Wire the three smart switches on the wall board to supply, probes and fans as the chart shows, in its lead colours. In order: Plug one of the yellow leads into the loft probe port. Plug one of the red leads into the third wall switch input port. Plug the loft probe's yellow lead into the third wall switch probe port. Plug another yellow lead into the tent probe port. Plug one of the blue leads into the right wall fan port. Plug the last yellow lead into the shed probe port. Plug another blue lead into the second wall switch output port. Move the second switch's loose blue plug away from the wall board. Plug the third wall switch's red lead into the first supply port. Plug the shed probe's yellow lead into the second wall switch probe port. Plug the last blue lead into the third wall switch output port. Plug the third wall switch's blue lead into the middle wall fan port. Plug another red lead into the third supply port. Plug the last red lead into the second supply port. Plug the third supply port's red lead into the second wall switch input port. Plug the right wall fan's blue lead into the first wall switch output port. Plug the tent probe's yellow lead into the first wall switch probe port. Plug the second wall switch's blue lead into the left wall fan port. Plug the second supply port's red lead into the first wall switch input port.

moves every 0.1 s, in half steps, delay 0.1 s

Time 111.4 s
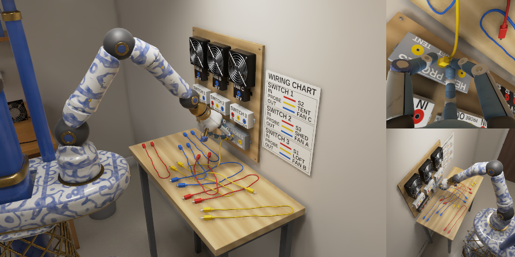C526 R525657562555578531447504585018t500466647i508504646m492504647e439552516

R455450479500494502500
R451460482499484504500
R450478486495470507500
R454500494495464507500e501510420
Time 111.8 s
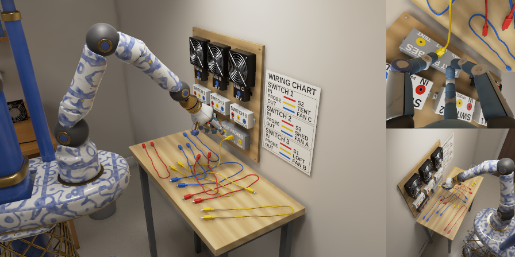C526 R514649558549580535437504578018t500466647i508504646m492504647e431547502

R457520501495464507500e515518435
R463532508495464505500
R469540507495464505500
R471542508495464505500
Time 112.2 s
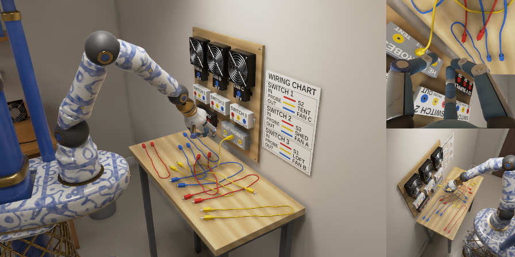C526 R505656559535583543419504558018t500466647i508504646m492504647e436552490

R473544510493464506500
R478546511493464504500
R480548512493464504500
R483548514493466504500
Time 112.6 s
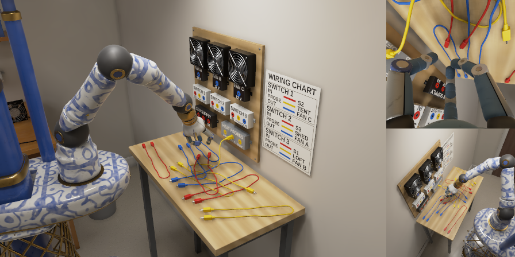C526 R499666562520587546406504533018t500466647i508504646m492504647e446561484

R489548517493468504500
R505544523494474501500
R520538526496482501500
R527526523
